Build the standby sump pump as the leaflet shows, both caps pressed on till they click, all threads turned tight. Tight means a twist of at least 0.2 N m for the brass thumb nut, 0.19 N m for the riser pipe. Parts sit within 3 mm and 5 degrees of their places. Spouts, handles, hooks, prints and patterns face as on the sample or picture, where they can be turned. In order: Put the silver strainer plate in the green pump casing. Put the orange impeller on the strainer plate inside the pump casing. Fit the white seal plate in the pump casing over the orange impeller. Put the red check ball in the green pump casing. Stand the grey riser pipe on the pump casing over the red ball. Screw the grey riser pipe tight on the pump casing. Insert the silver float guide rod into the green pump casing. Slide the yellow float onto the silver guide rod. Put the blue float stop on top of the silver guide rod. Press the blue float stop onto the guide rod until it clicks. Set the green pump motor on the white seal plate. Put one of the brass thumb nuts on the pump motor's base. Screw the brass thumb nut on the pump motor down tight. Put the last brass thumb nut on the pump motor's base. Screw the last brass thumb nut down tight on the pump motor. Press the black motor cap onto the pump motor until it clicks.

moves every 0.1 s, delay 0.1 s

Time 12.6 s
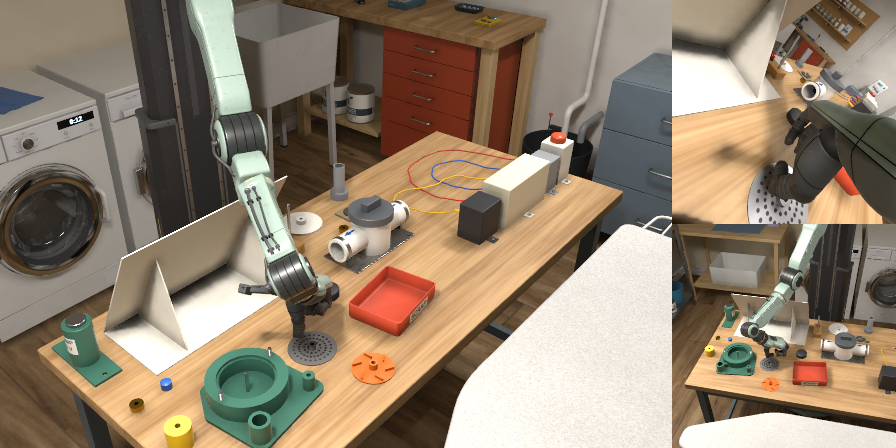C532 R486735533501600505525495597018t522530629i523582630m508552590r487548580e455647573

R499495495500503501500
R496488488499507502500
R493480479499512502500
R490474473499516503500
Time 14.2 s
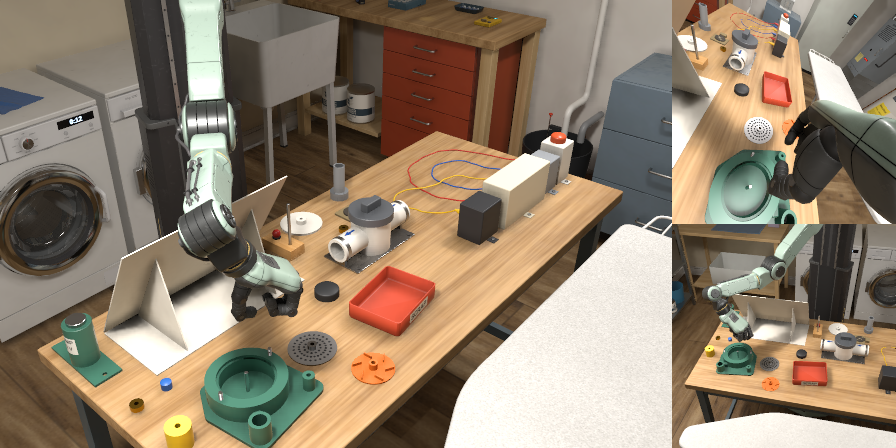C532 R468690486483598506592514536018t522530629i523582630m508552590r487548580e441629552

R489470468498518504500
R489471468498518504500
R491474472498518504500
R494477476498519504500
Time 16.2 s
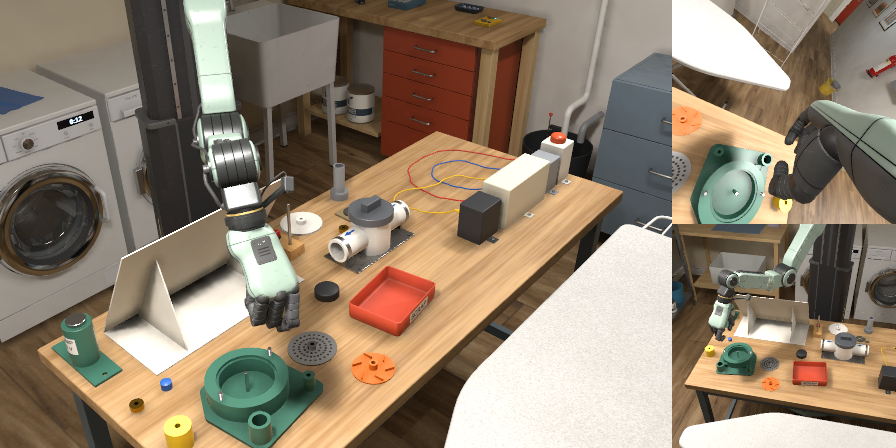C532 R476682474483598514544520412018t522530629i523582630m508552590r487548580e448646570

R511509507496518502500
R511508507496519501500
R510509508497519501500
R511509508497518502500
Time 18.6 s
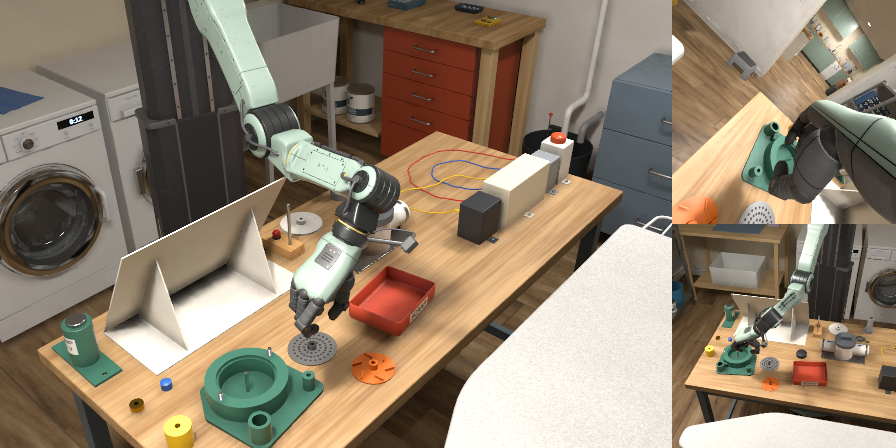C532 R497700488488599508428497431018t522530629i523582630m508552590r487548580e473643577

R510508507497519501500
R511509507497519501500
R508512511497518501500
R503515516496518501500
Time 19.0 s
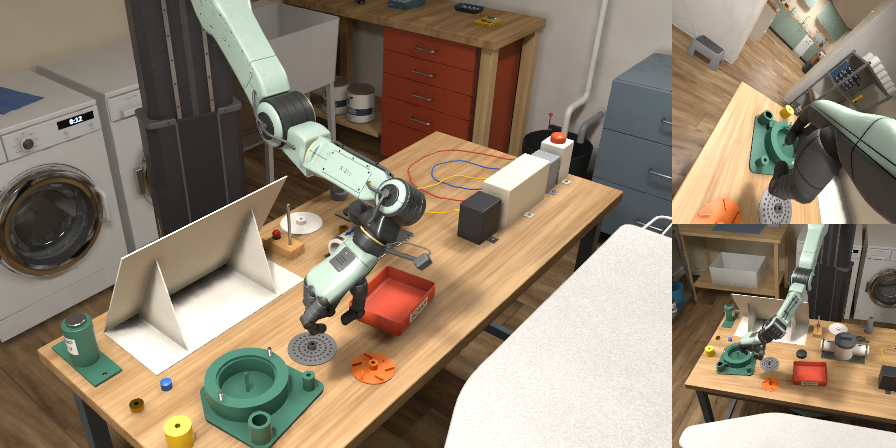C532 R502705492488599506410492457018t522530629i523582630m508552590r487548580e481633572

R497521524496518500500
R489527532497518498500
R482532537497516497500
R479533539497513497500
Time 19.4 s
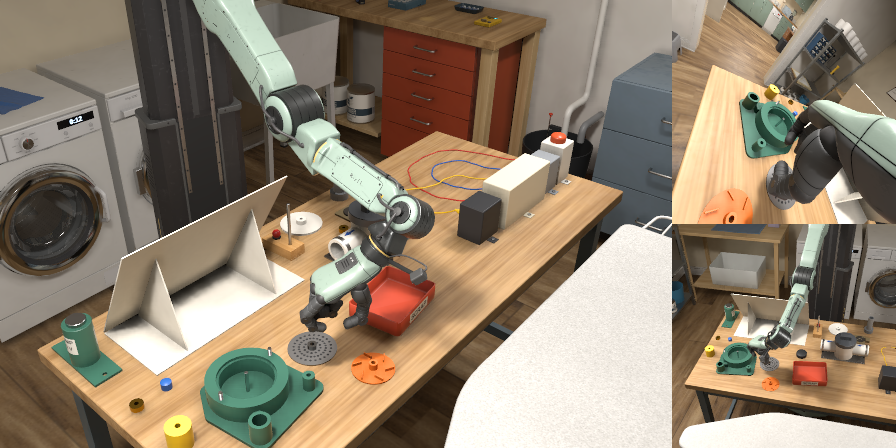C532 R499714503491600503402491480018t522530629i523582630m508552590r487548580e479639577

R479533537498511498500
R480534532498510498500
R486531523499507499500
R492527512500503499500
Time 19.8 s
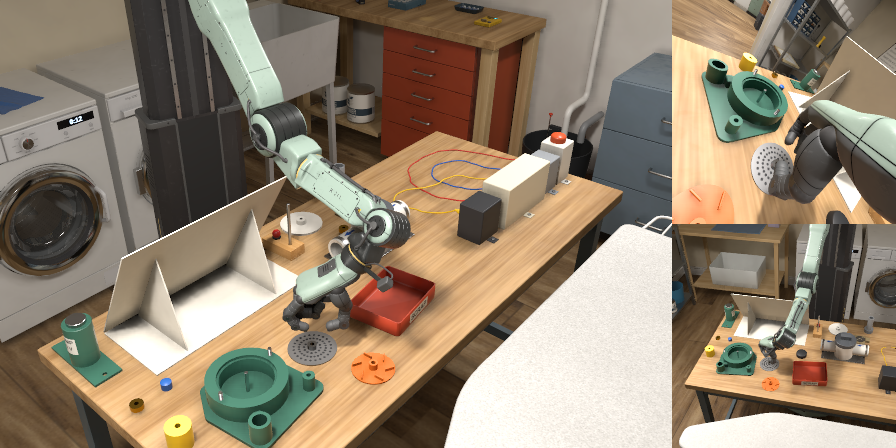C532 R490731519494600500400494498018t522530629i523582630m508552590r487548580e471649587

R497517503
R499507501
R500500500500500500500
hold
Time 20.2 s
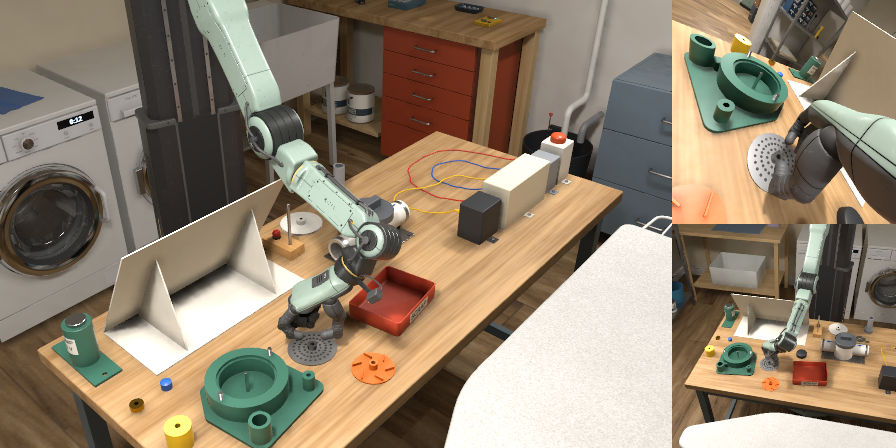C532 R489735520495600500400495498018t522530629i523582630m508552590r487548580e471649587

hold
R500502500
R500504500
R500505500
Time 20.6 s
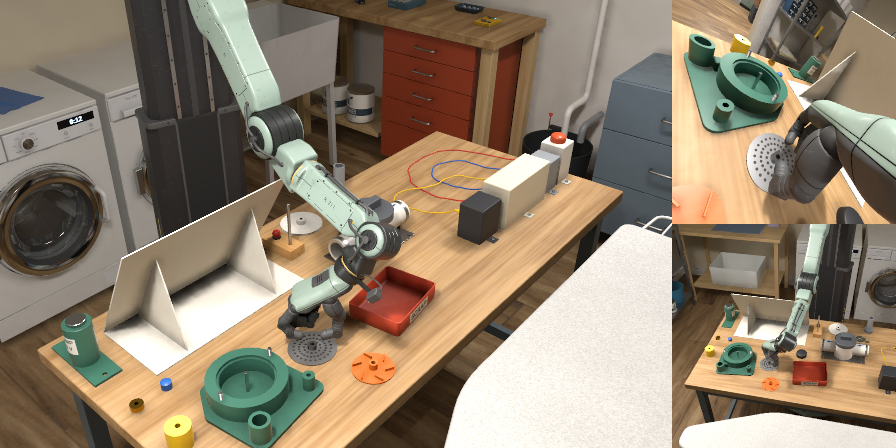C532 R489736520495600500400495498018t522530629i523582630m508552590r487548580e471649586

R500506500
R500506500
R500505500
R500505500
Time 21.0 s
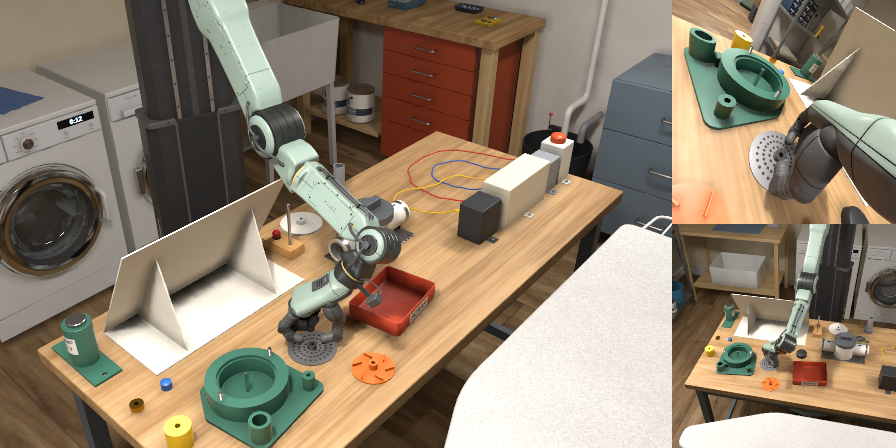C532 R489738520495600500400495498018t522530629i523582630m508552590r487548580e472648585

R500505500
R500505500
R500506500
R500506500
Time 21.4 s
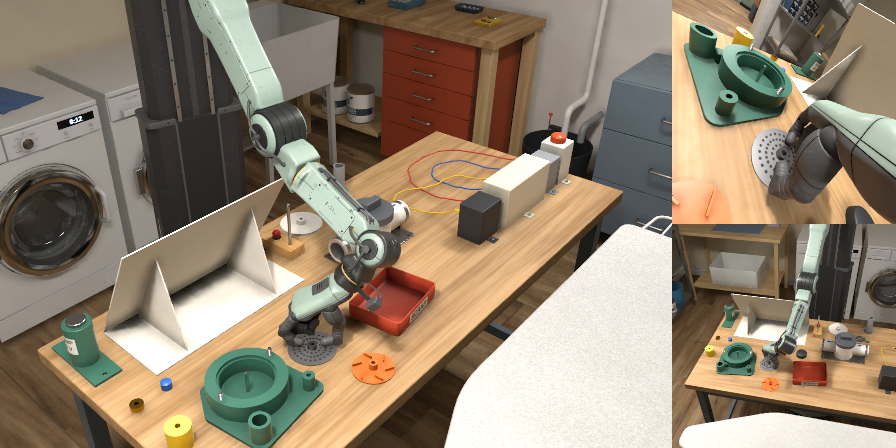C532 R489741520495600500400495498018t522530629i523582630m508552590r487548580e474646584

R500500500
Rt501500501
Rt501500501
hold
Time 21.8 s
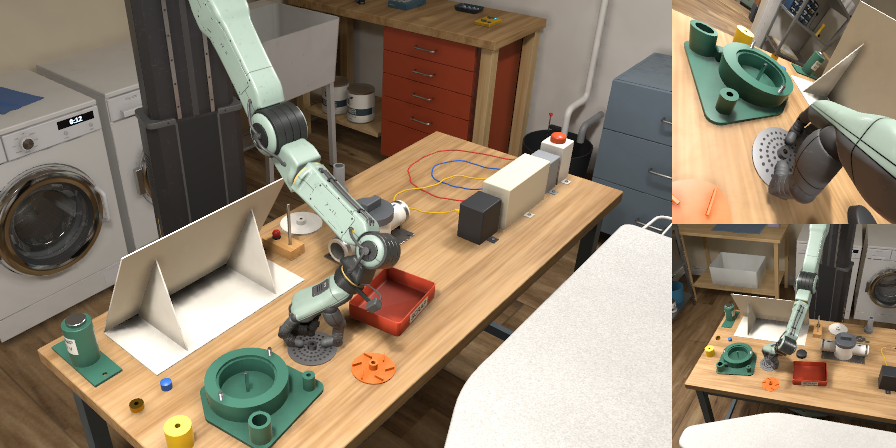C532 R489741520495600500400495498017t522531628i523582630m508552590r487548580e473647584

hold
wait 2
R499501500500499500500t500504500i500496500
Rt500505500i500495500
R500501500500501500500
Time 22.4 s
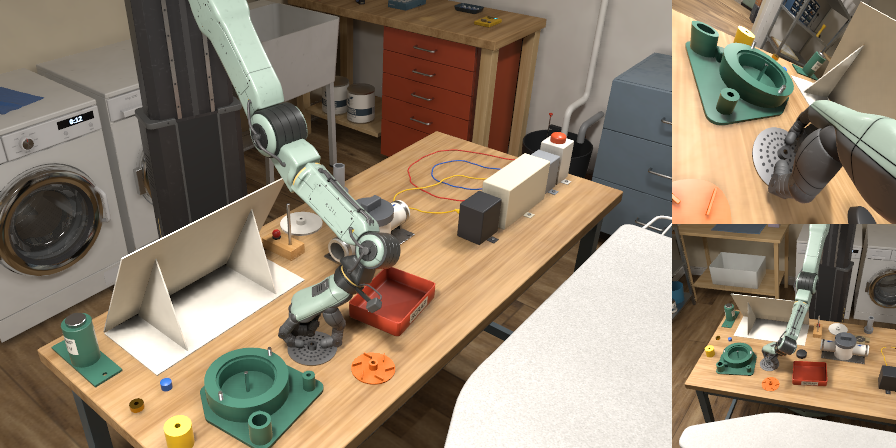C532 R489741520495600500400495497013t522534629i523579630m508552590r487548580e473647585

R500501500i501495500
Ri501495500
Rt500501500
Rt500502500i499500500
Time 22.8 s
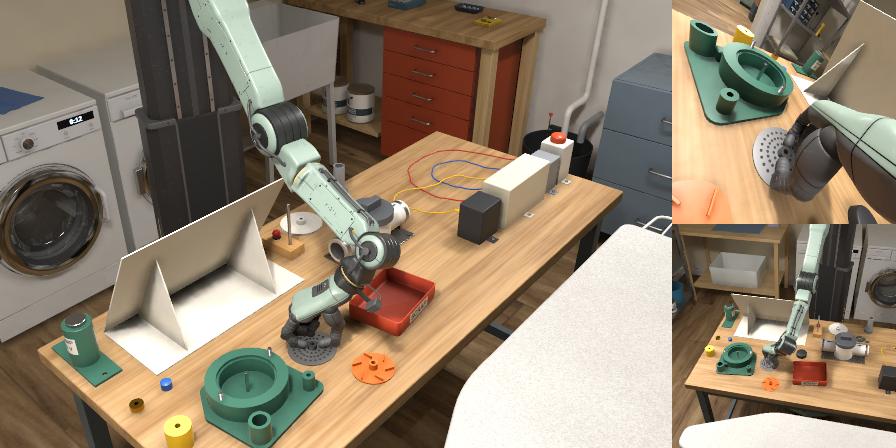C532 R489741520495600500400495498007t522538628i524575631m508552589r487548580e473647584

Rt500503500
Rt500503500i500501500
Rt501502499i501496499
Rt501509496i502489495m500500497r500500497
Rt502516492i503482491m500500496r500500496
Rt502518491i503483490
Rt502519491i503483491m500500496r500500496
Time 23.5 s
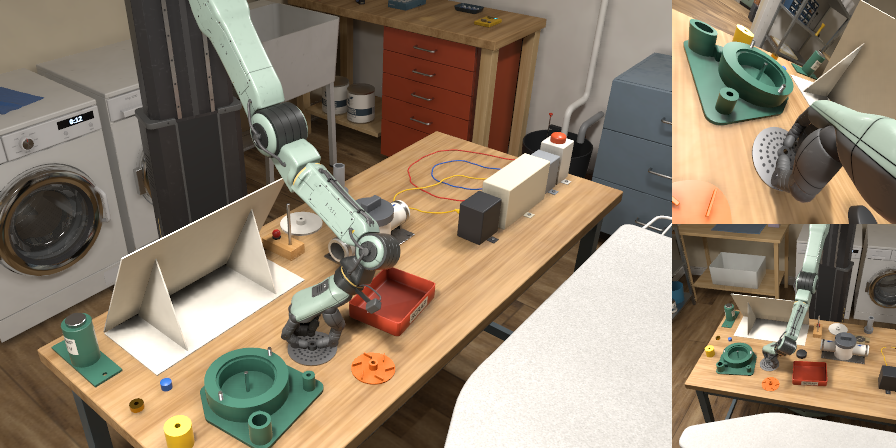C532 R489741520495600500400495498003t522539627i524572629m508552586r487548576e473647584

Rm500500496
Rm500500496r500500497
R500498500i504482491m500500496r500501497
R500490500
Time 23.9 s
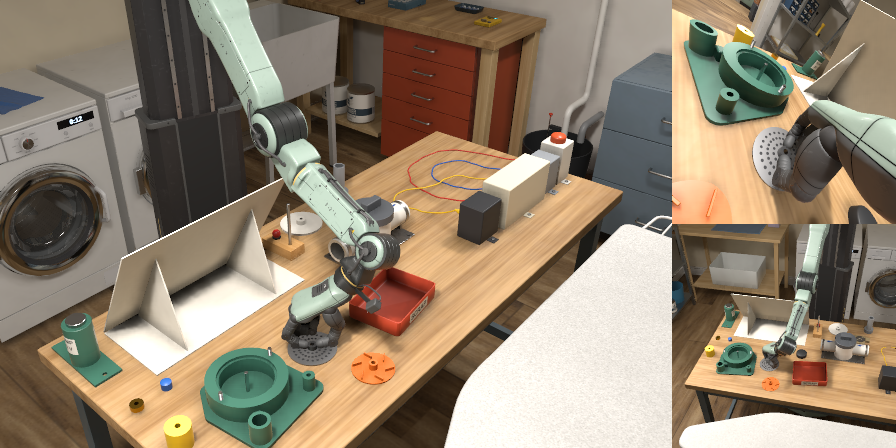C532 R489741520495600500400495498003t522540628i524572630m508552582r487548573e473647584

R500480499m500500496r500501497
R500474497
R501471493i504483490m500501497r500501497
R502473481500499501500
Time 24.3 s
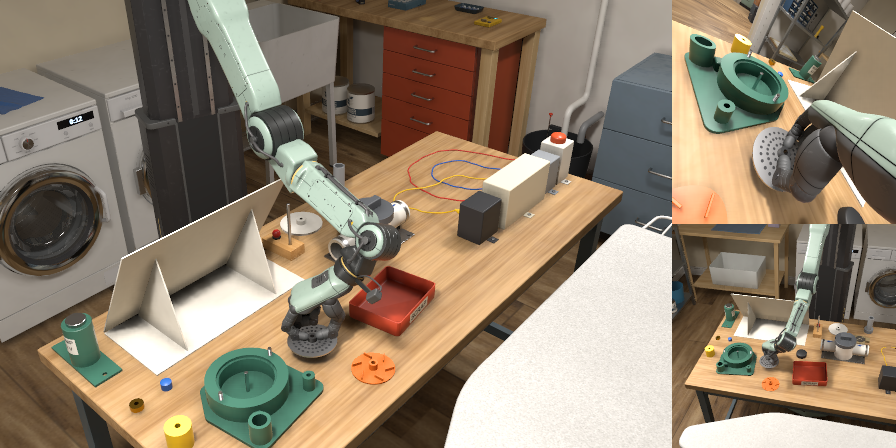C532 R489732519495600500400495498003t522540628i524572630m508552578r487550570e470650587

R503477467500497501500
R498480460500497500500m500501499r500502499
R489482459500497500500
R474487466500496500500
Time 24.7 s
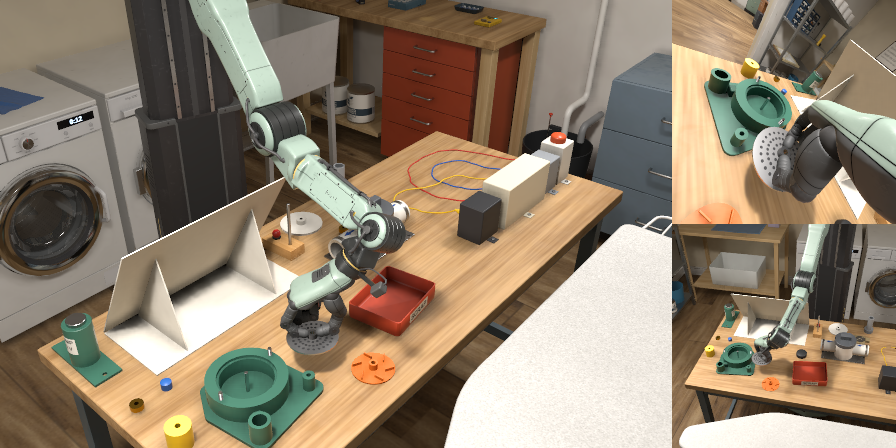C532 R489722505495600500400495495004t521540628i524572630m508554576r486551568e473642576

R462491474500496500500
R455496481499497500500
R455498482499497500500
R458503485500497500500
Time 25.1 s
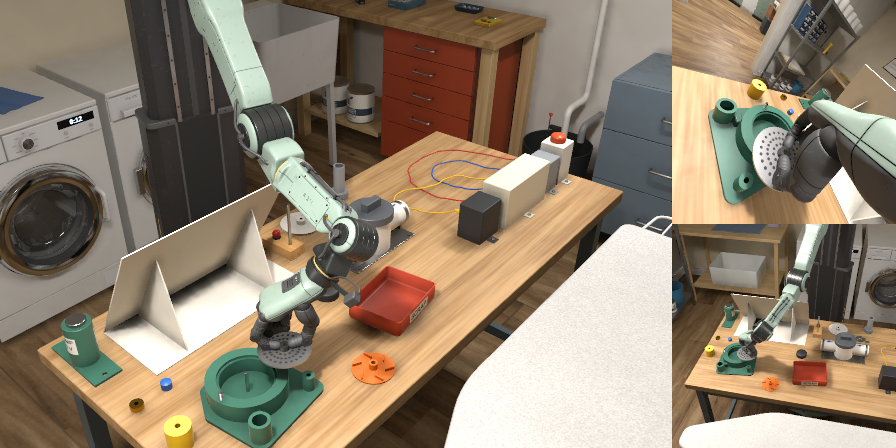C532 R470719493495600500401495489004t521540628i524572630m508554576r486552567e463645575

R463507486499497500500
R477513492
R490516497
R498511500
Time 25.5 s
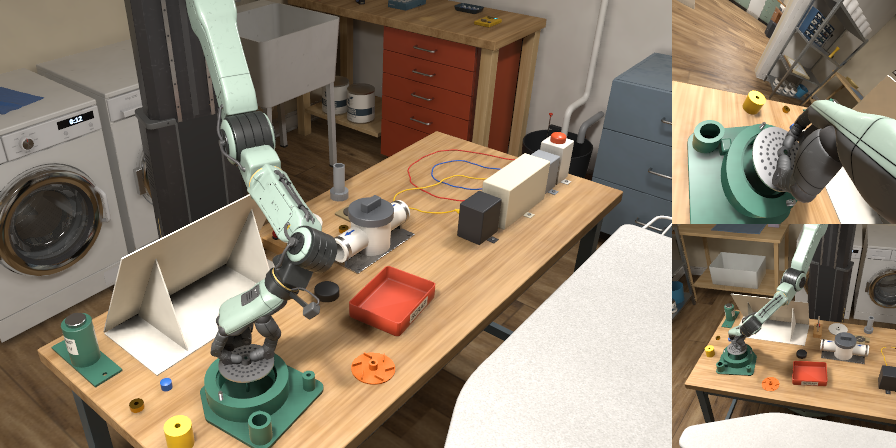C532 R459723489496600500401496486004t521540628i524572630m508554576r486552567e458647574

hold
R501499500
hold
hold
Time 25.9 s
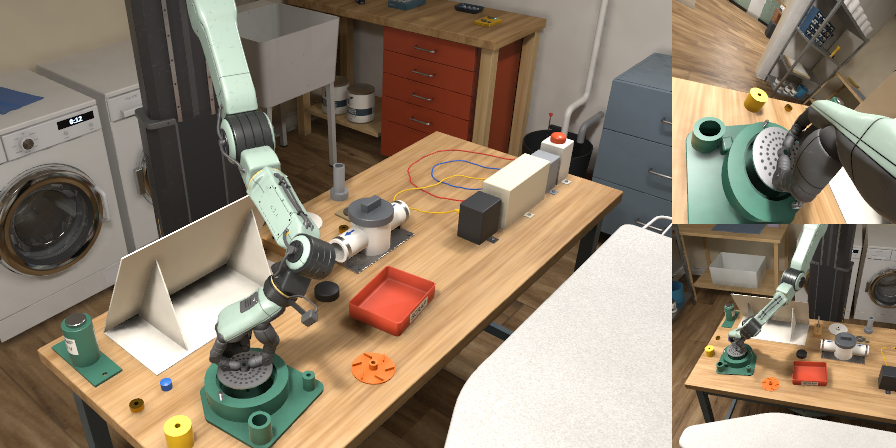C532 R459725489495600499401495486004t521540628i524572630m508554576r486552567e458646574

R501502500501500500500
R502504501502500500500t504519490
R502504501
R500505501
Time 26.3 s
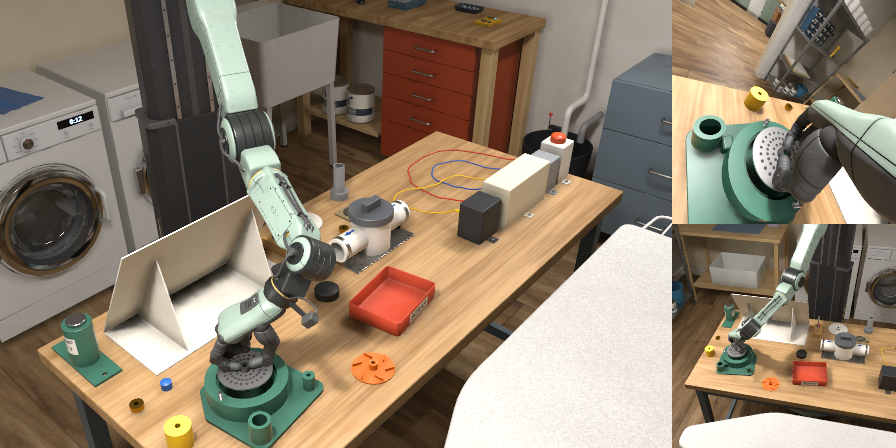C532 R459726489495600501401495486004t522540628i524572630m508554576r486552567e459645573

R500505500
R500505500
R500505500
R500505500
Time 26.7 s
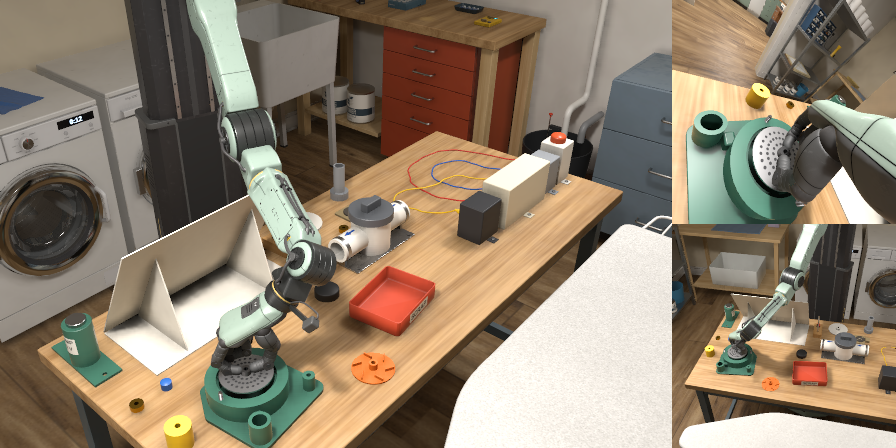C532 R459729489495600501401495486004t522540628i524572630m508554576r486552567e459644572

R500505500
R500505500
R500505500
R500505500
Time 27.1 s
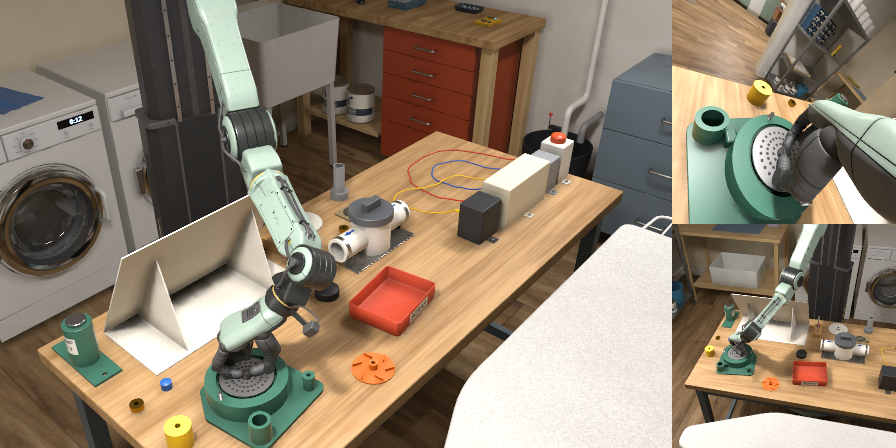C532 R459731489495600501401495486004t522540628i524572630m508554576r486552567e460643570

R500506499
R500505500
R500505500
R500504500
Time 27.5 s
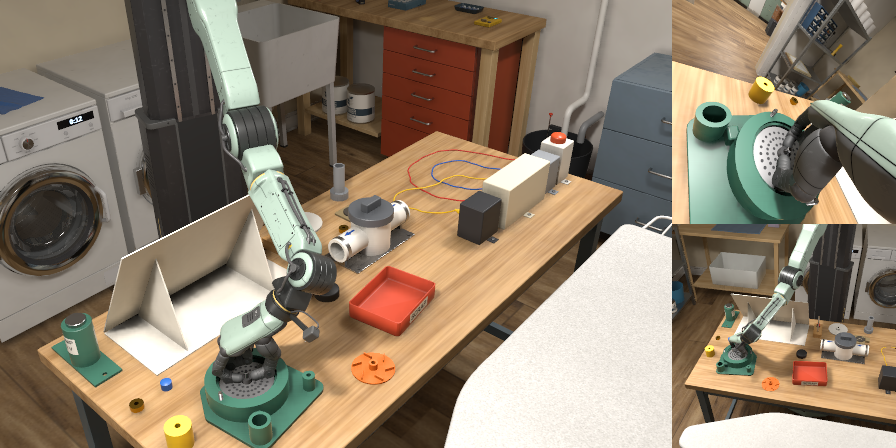C532 R459734489495600501401495486004t522540628i524572630m508554576r486552567e460641569

hold
hold
R500500500501499499500t504516492i503486492
R500500500501498500500t501506497i501494497
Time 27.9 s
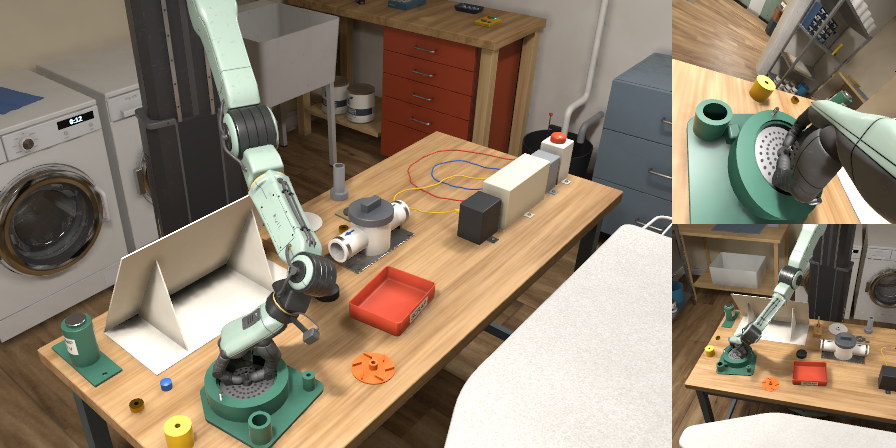C532 R459734489495600501401496486004t522540628i524572630m508554576r486552567e460641568

Rt500499500i499500500
R499500499i499501500
R499499500t500499500
Rt500499500i500501500
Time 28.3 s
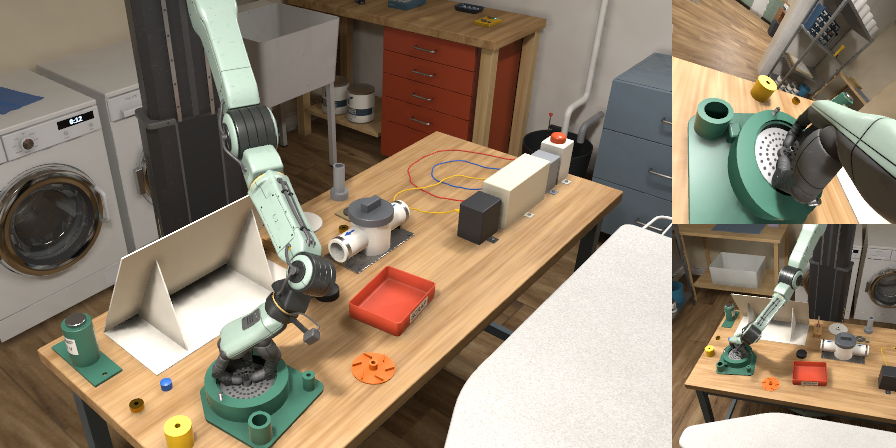C532 R459734489495600502401496484007t522538629i524573631m508554576r486552567e460641568

Rt500498500i500503500m500500501r500499501
Rt500497500i499505500m500499506r500498505
R500500500m500498509r500497508
Rr500499506
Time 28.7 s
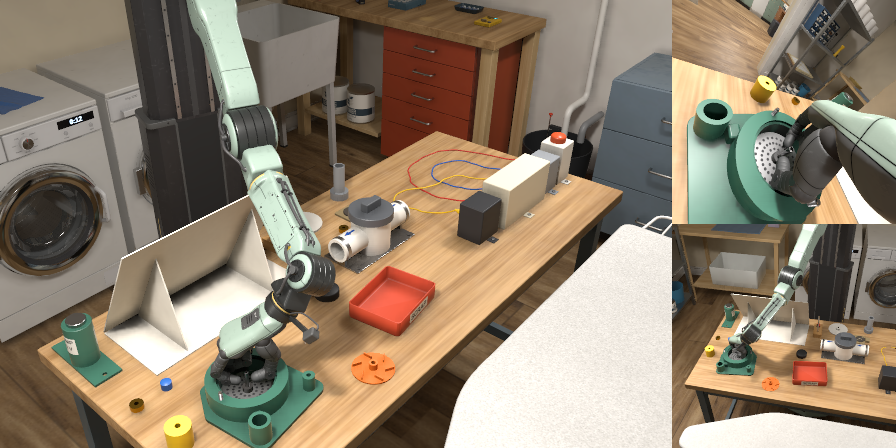C532 R459734489495600502401496484009t522537628i524576631m508553579r487551570e460641569

R500498500i500499500r500499504
R501489500i500499500
R501479500t501496501i500502500m500500502
R501472500m500500503r500499502
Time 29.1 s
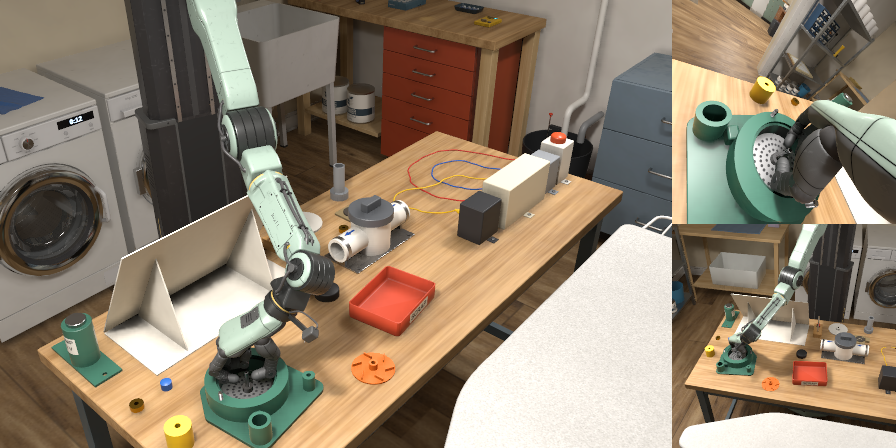C532 R459729489495600502401496484011t522535628i523577631m508552585r487549576e459644572

R503472501500498500500m500500504r500499503
R516480499500494500500
R530490498500489500500i500501500r500500502
R541498497499485500500m500500501
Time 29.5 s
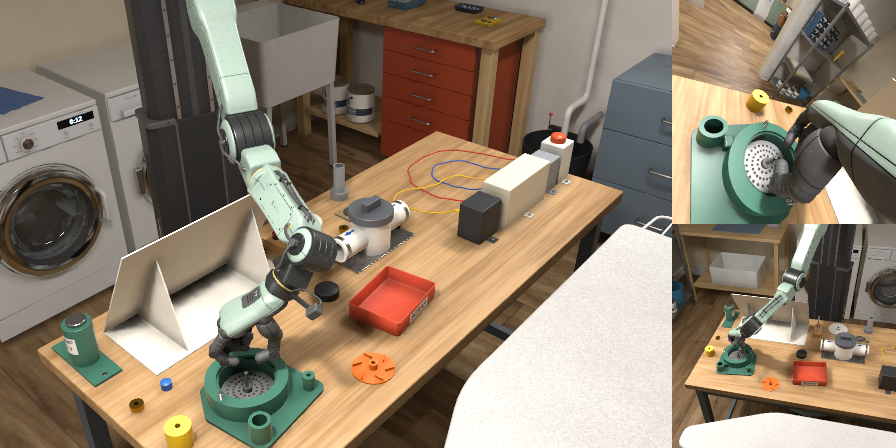C532 R463721489496600501403496478014t523532629i523580631m508552589r487548579e460647576

R546504497499483500500
R548506498500483500500
R548505497499483500500
R547506498499482499500
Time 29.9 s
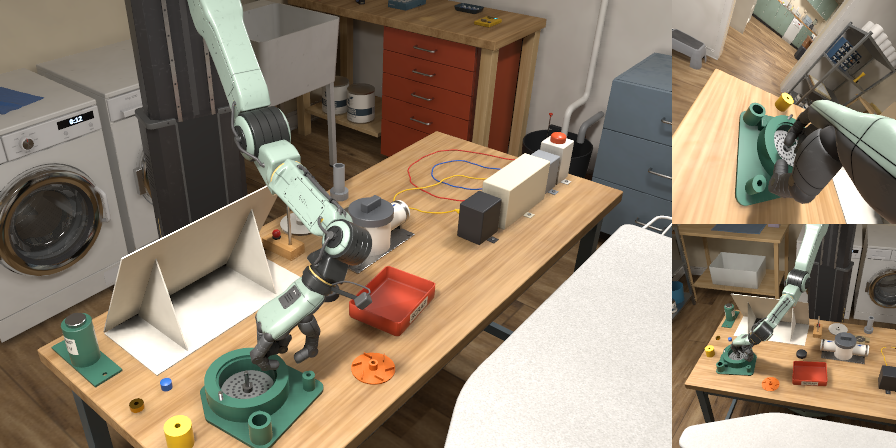C532 R486723487495600499413495451015t523532629i523580631m508552589r487548579e469643576

R546506499499482499500t500501500
R544506505500483499500
R541505512500483499500
R535505522499482499500
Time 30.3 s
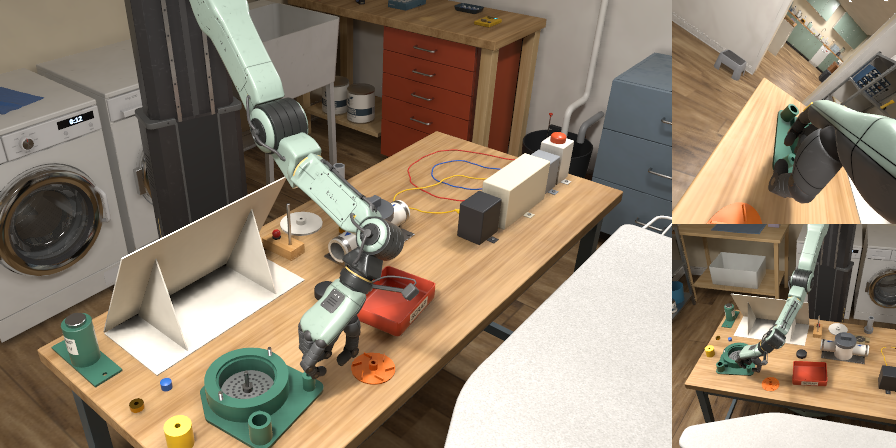C532 R506725489496600498429495430014t523533629i523580631m508552589r487548579e476641578

R530506530499482499500
R526509533499484499500
R522513530499486499500
R514517520500491500500
